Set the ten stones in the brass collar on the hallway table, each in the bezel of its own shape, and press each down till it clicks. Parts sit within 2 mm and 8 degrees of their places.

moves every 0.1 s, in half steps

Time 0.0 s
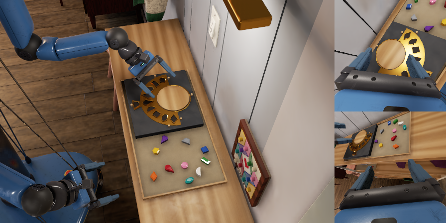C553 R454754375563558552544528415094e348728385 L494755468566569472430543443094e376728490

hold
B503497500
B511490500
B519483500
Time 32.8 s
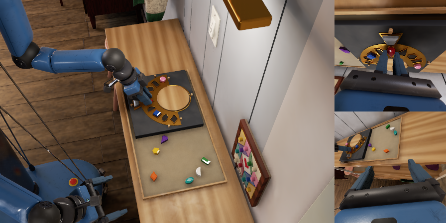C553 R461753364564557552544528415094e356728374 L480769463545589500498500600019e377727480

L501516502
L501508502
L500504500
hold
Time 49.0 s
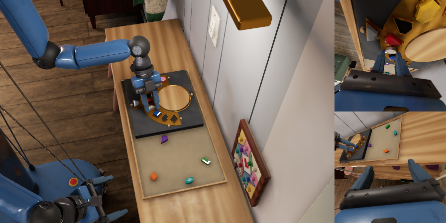C553 R461754364564557552544528415094e356728374 L483769453518588456593499536029e394727479

hold
L500514500
L498506501
L498502501
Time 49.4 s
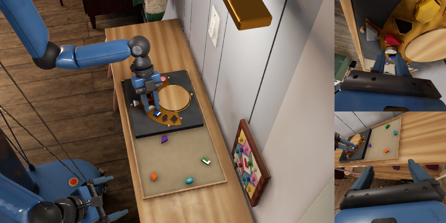C553 R461754363563558552544528415094e356728374 L483769453518588456593500536029e394727479

hold
hold
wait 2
L500502500500500500510
hold
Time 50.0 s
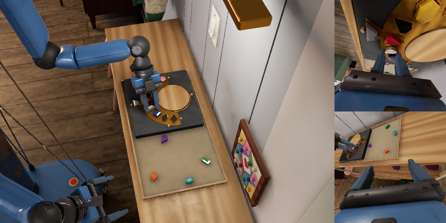C553 R461754364563558552544528415094e356728374 L483769453518588456593499536029e393727479

hold
hold
hold
hold
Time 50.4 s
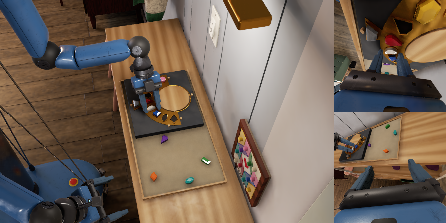C553 R461754364563558552544528415094e356728374 L483769453518588456593500536039e393727479

L500498500
L502488499
L505476491
L515472468500498500500
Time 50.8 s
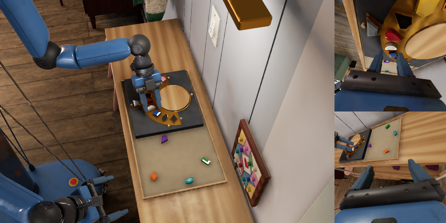C553 R461754364563558552544528415094e356728374 L484767452518588456593499536039e394727479

L527474441500496500500
L540480418500496500500
L543488406500496500500
L544492404500496500500
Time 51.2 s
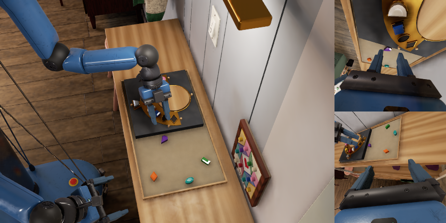C553 R461754364563558552544528415094e356728374 L493762433519588457592499539039e403725475

L544494404498496501500
L544496404497494499500
L544498404497494499500
L545500405497496499500
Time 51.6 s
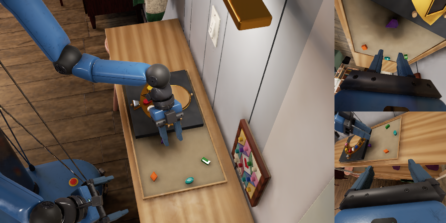C553 R461754364563558552544528415094e356728374 L503762412521588456590500543039e415720467

L545502405499496498500
L544506404500494500500
L543510406498494501500
L540520418497496499500
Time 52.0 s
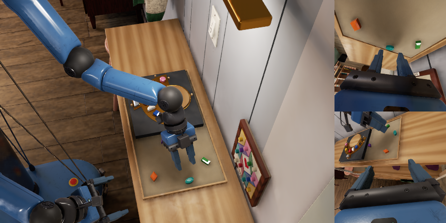C553 R461754364563558552544528415094e356728374 L513764391522587456589501546039e427712455

L533528434499496498500
L517530463
L506526489
L501518502
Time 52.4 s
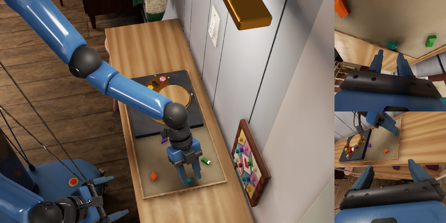C553 R462754363563558552544528415094e356728374 L516770384523587457588500547039e434705449

hold
hold
hold
L500508500
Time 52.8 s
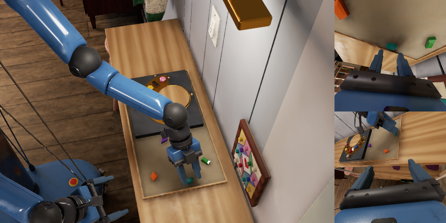C553 R461754364563558552544528415094e356728374 L516770384523587457588500547039e434705449

L500514500
L500516500
L500514500
L500508500
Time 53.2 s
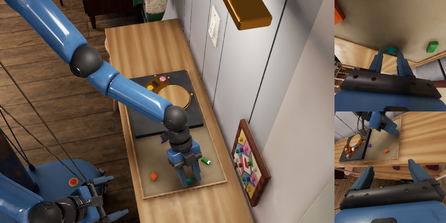C553 R461754364563558552544528415094e356728374 L516774384523587457588500547039e435704448

L500502500
hold
hold
L500498500500500500461
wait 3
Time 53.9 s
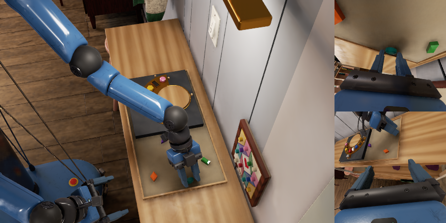C553 R461754364563558552544528415094e356728374 L516774384523587457588500547033e435703448

hold
hold
L498494501
L498482501
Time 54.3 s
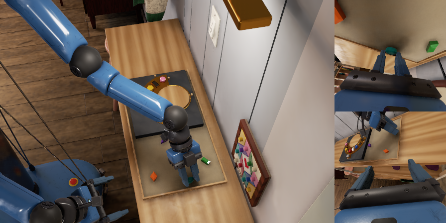C553 R461754364563558552544528415094e356728374 L516773384523587457588500547028e435704448

L496464512500496500500
L491448530500490500500
L483448557500480500500
L475462584500472500500
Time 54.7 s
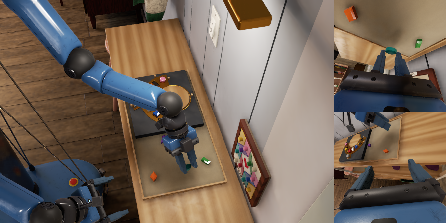C553 R462754363563558552544528415094e356728374 L513763393528587460582500557028e428711453

L468480600500466500500
L468490604500462500500
L469496606500462500500
L469500606500462500500
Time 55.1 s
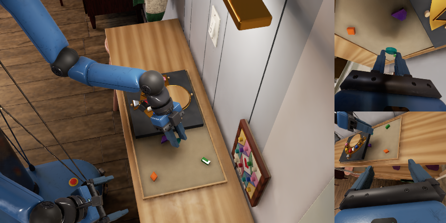C553 R461754364563558552544528415094e356728374 L506760416538587468564500577028e413721465

L469502606501462502500
L469504608500462500500
L471510603500464500500
L473518591500466500500
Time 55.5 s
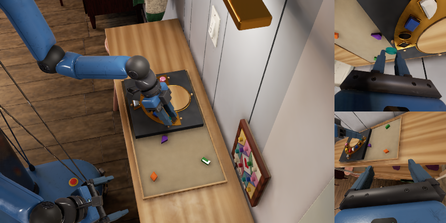C553 R461754364563558552544528415094e356728374 L499762438545587480540501592028e399726473

L480522567500476500500
L490526534500488500500
L496522512
hold
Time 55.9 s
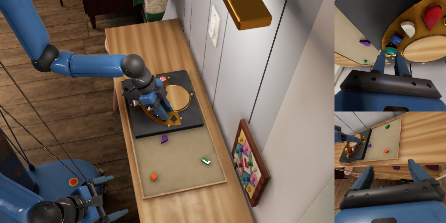C553 R461754364563558552544528415094e356728374 L497766445547587483532501595028e393727476

hold
hold
L500500500
L500502500500498500500
L500506500503494501500
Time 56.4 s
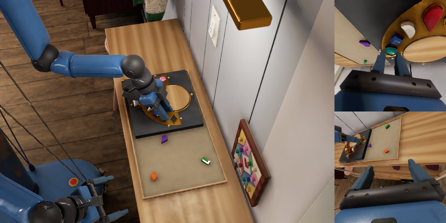C553 R461754364563558552544528415094e356728374 L497767445547587484532501595028e393727476

L499510498
L499510498
L500512500
L500518500
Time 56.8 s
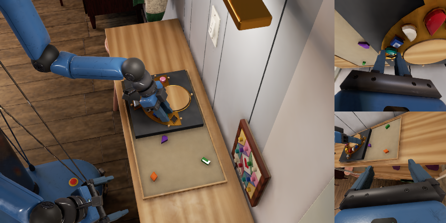C553 R461754364563558552544528415094e356728374 L497769445547587486530500595028e393727475

L500522500
L500526500
L500522500
L500510500
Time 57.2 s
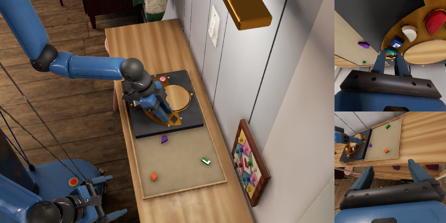C553 R461754364564557552544528415094e356728374 L497769445548587485530500595028e393727476

L500506500
L500504500
hold
hold
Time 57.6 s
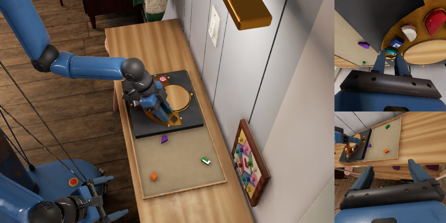C553 R461754364563558552544528415094e356728374 L497769445547587485530500595028e393727475

L500504500500500500512
hold
hold
hold
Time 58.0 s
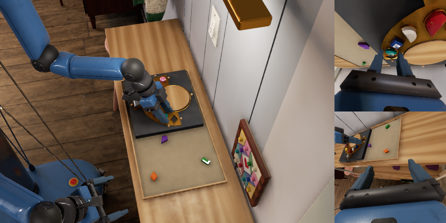C553 R461754364563558552544528415094e356728374 L497769445547587485530500595040e393727476

hold
hold
L498494501
L500484500
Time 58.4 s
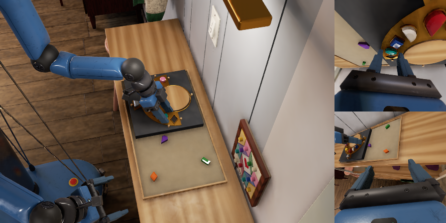C553 R461754364563558552544528415094e356728374 L497768445547587485530500595040e393727476

L499474487501504502500
L499466466502510504500
L498470442502520504500
L497486419502528506500
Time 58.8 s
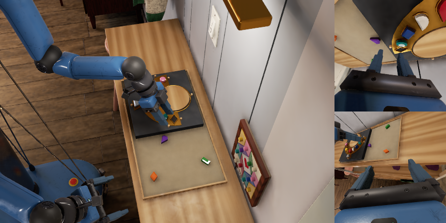C553 R461754364563558552544528415094e356728374 L497762436543588482540500592040e397726474

L494510418502528506500
L495532437500522504500
L497540462499512503500
L498532486
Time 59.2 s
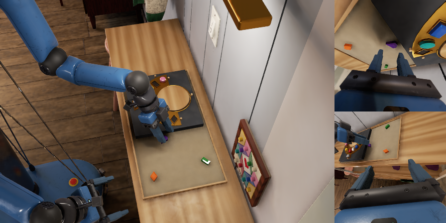C553 R462754363563558552544528415094e356728374 L496769424538590477552500585040e401725470

L499518498500502500500
L498508501
hold
hold
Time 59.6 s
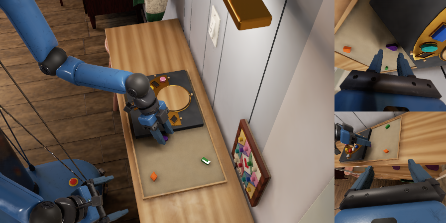C553 R461754364563558552544528415094e356728374 L496770424538590477553500585040e401725470

L500508500
L500514500
L500516500
L498514501
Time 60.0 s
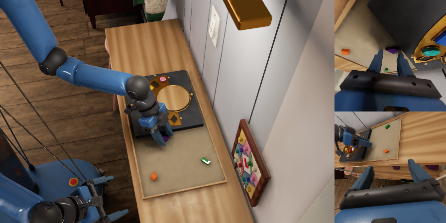C553 R461754364563558552544528415094e356728374 L496773424537590477553500585040e401725470

L498508501
L500504500
hold
hold
L500498500501498502460
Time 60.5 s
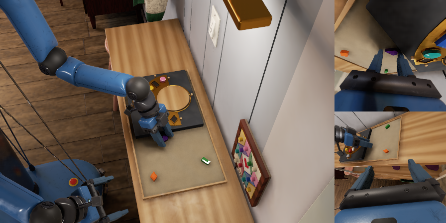C553 R461754364563558552544528415094e356728374 L496774424538590477553500585040e401725470

hold
L500500500500500500500
hold
hold
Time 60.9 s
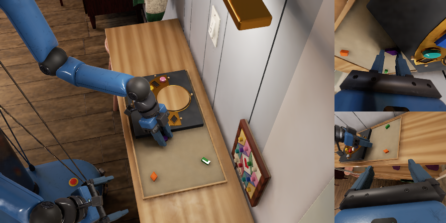C553 R461754364563558552544528415094e356728374 L496774424537590477552500585031e401725470

hold
L500496500
L498486501
L498472505500504500500
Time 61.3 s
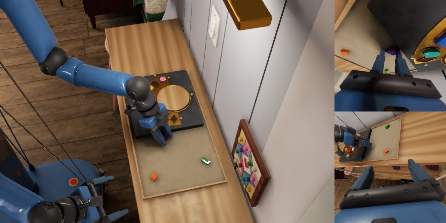C553 R461754364563558552544528415094e356728374 L496774424537590477552500585030e401725470

L491452521500514500500
L485442541500528500500
L474454567500548500500
L465472586500562500500
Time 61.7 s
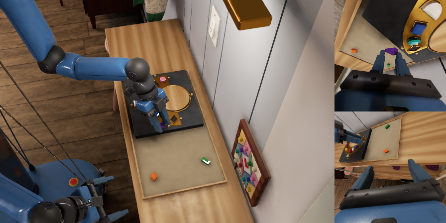C553 R461754363563558552544528415094e356728374 L493763432531590469569500572030e399726473

L461486594500568500500
L461496594500570500500
L461502594500568500500
L463506593500568500500
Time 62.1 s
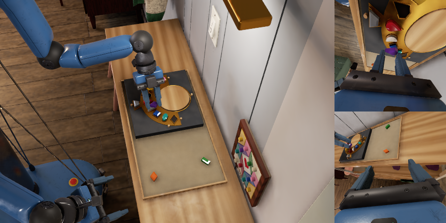C553 R461754364563558552544528415094e356728374 L484761453513589457596500528030e398726479

L465512586500564500500
L470520573501554502500
L482526546501532502500
L493526520501514502500
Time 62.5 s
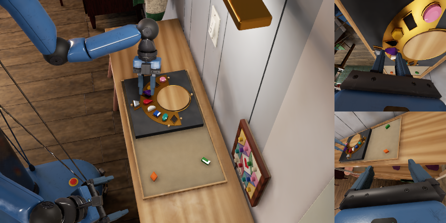C553 R461754364563558552544528415094e356728374 L478765468496589455600500490030e402725482

L496518506
L498506501502500499500
hold
hold
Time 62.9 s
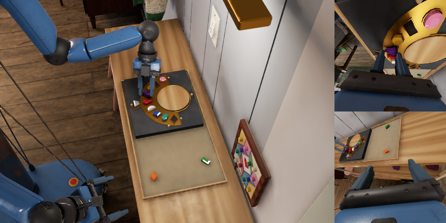C553 R461754364563558552544528415094e356728374 L477767469495590456599500489030e402725482

L501504497
L501508497502498499500
L500510500
L500510500
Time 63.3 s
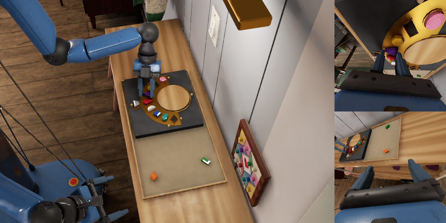C553 R461754364563558552544528415094e356728374 L477768469495590456599500489030e401725482

L500516500
L500522500
L500524500
hold
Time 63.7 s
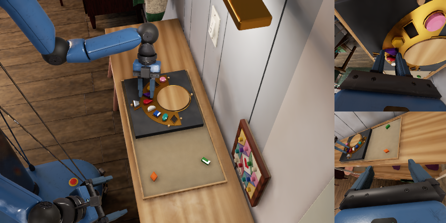C553 R461753363564557552544528415094e356728374 L477769469496590456599500489030e402725482

L500516500
L499506498
L499504498
hold
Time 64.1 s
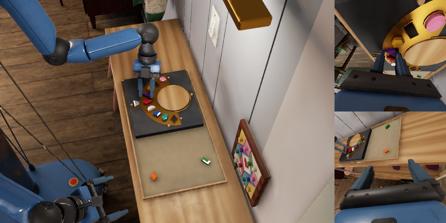C553 R461754364563558552544528415094e356728374 L477769469495590456599500489030e401725482

hold
hold
L500504500500500500510
L500504500500500500508
hold
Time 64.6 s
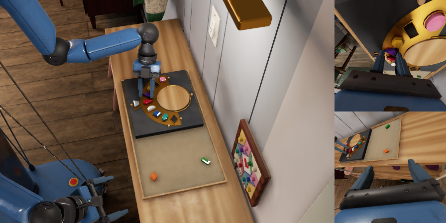C553 R461754364563558552544528415094e356728374 L477769469495590457599500490030e401725482

hold
hold
hold
L502498499
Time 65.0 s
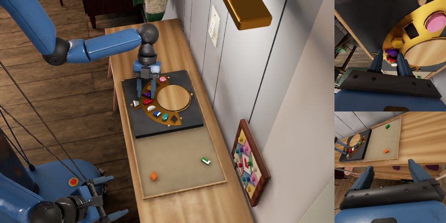C553 R461754364563558552544528415094e356728374 L477770469495590457599500490038e401725482

L501488497
L501478493500498500500
L503472471498492501500
L506472441498486501500
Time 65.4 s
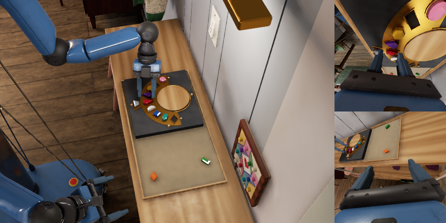C553 R461754364563558552544528415094e356728374 L478765464497590456600500494038e401725481

L509480418500480500500
L512486404499476498500
L512492400497474499500
L510494400496472500500
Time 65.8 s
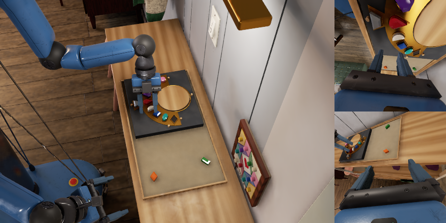C553 R461754364563558552544528415094e356728374 L481762443505590456599500512038e400726478

L510496400497472499500
L512498400498474501500
L513500401498474501500
L513500401497474499500
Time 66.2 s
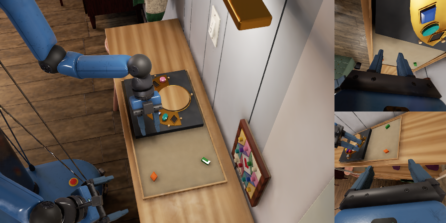C553 R461754364563558552544528415094e356728374 L483762421514589457595500532038e400725473

L512502400497474499500
L512504400497474499500
L513506401499474498500
L513510406499476498500
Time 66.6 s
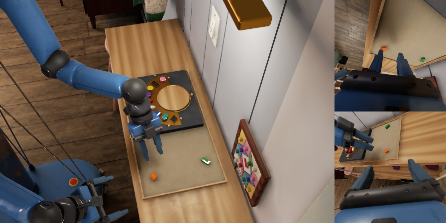C553 R461754364563558552544528415094e356728374 L486763402522589459588500548038e404724465

L511520417497478499500
L508530436497482499500
L504530464
L502524488500498500500
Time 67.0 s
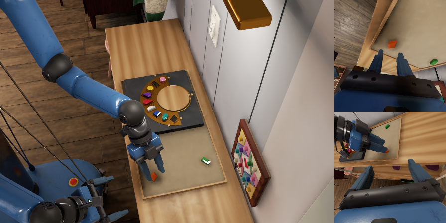C553 R461754363563558552544528415094e356728374 L488768388527588462581500558038e408721459

L500514500
hold
hold
hold
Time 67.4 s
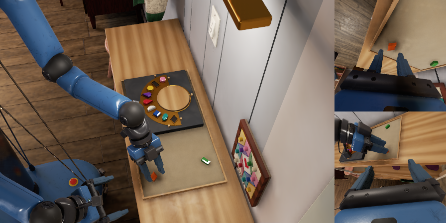C553 R461754364563558552544528415094e356728374 L488770388527588462581500558038e408721459

L502506499500498500500
L503514501
L501516502
L498514501
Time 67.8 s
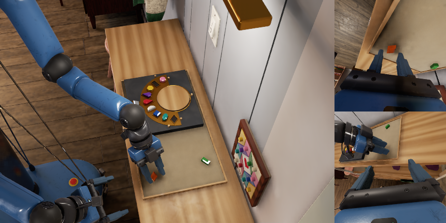C553 R461754364563558552544528415094e356728374 L488773388528588462581500559038e408721459

L498508501502500499500
hold
L500500500
hold
L500500500500500500462
hold
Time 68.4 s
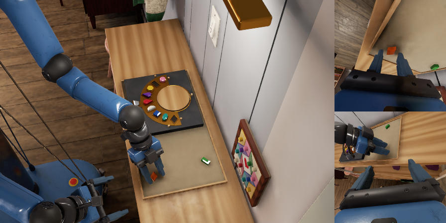C553 R461754364563558552544528415094e356728374 L488774388528588463581500559038e408721459

hold
hold
hold
hold
L500498500
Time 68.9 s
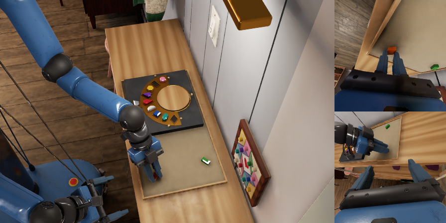C553 R461754364563558552544528415094e356728374 L488774388528588463581500559018e408721459

L500488500
L501474502
L504458516
L509446533
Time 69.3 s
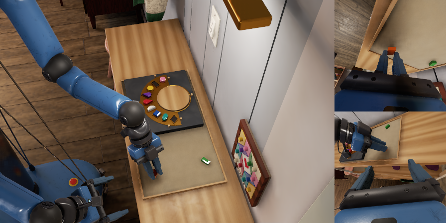C553 R461754364563558552544528415094e356728374 L488769389528588463581499559018e408722459

L518454560
L527470584500502500500
L529484594
L530490598500502500500
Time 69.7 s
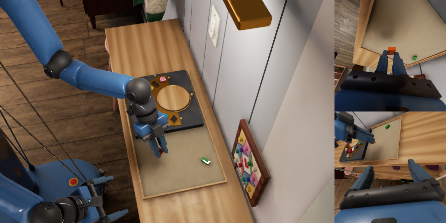C553 R461754364563558552544528415094e356728374 L493761406528588462581500558018e407723465

L530496598
L531498595
L531502595500502500500
L529506594
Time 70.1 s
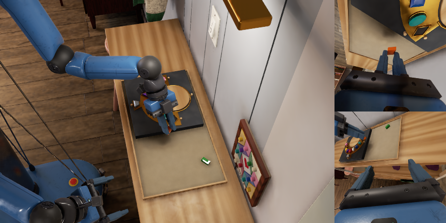C553 R461754364563558552544528415094e356728374 L500761427527588461582500557018e408723471

L527512584
L522518569
L513522542
L504524516
